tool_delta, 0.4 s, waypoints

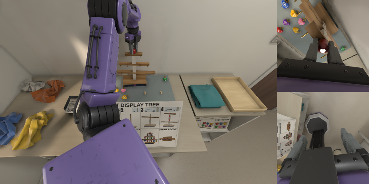R 378 318 -44, 0 100 0, 54 0 -84, 94. L -32 404 677, 0 100 1, 72 0 69, 28. Base. Head 57 52. Camera 710, 0 78 62, 100 0 0

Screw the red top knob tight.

R500500500 L500500500500500499515 B500500500
